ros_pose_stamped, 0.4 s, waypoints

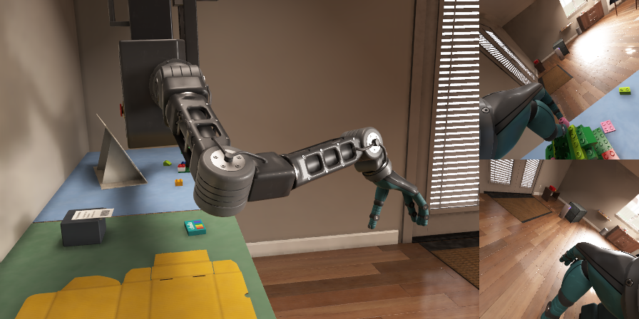R 506 -406 926, 0 0 -100, 100 0 0, 96, tips 15 -12 123, 21 106 124, 4 106 125, -13 107 122. L 212 805 955, 9 -2 -100, -98 18 -9, 3, tips 15 -33 124, 16 -60 125, 7 -44 64, -10 -42 57. Base. Camera -94 -1312 1334, 24 94 -23, 97 -25 -3
right_pose: {position: {x: 0.5062, y: -0.4061, z: 0.9264}, orientation: {x: 0.707, y: 0.707, z: 0.000, w: 0.000}}
right_gripper: {position: 0.0960}
right_thumb: {thumb_x: 0.0150, thumb_y: -0.0121, thumb_z: 0.1231}
right_index: {index_x: 0.0211, index_y: 0.1057, index_z: 0.1242}
right_middle: {middle_x: 0.0040, middle_y: 0.1063, middle_z: 0.1253}
right_ring: {ring_x: -0.0125, ring_y: 0.1067, ring_z: 0.1216}
left_pose: {position: {x: 0.2116, y: 0.8050, z: 0.9545}, orientation: {x: -0.640, y: 0.767, z: -0.039, w: 0.027}}
left_gripper: {position: 0.0034}
left_thumb: {thumb_x: 0.0149, thumb_y: -0.0335, thumb_z: 0.1238}
left_index: {index_x: 0.0160, index_y: -0.0597, index_z: 0.1255}
left_middle: {middle_x: 0.0069, middle_y: -0.0440, middle_z: 0.0644}
left_ring: {ring_x: -0.0098, ring_y: -0.0421, ring_z: 0.0574}
base: {forward: 0.0000, left: 0.0000, turn_left: 0.000}

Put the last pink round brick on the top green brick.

right_pose: {position: {x: 0.5060, y: -0.4064, z: 0.9265}, orientation: {x: 0.707, y: 0.707, z: 0.000, w: 0.000}}
right_thumb: {thumb_x: 0.0149, thumb_y: -0.0120, thumb_z: 0.1231}
left_pose: {position: {x: 0.2118, y: 0.8034, z: 0.9511}, orientation: {x: -0.641, y: 0.766, z: -0.025, w: 0.039}}
left_gripper: {position: 0.0000}
left_thumb: {thumb_x: 0.0164, thumb_y: -0.0435, thumb_z: 0.1213}
left_index: {index_x: 0.0175, index_y: -0.0487, index_z: 0.1220}
left_middle: {middle_x: 0.0068, middle_y: -0.0441, middle_z: 0.0645}
left_ring: {ring_x: -0.0098, ring_y: -0.0424, ring_z: 0.0567}
base: {forward: 0.0000, left: 0.0001, turn_left: 0.000}
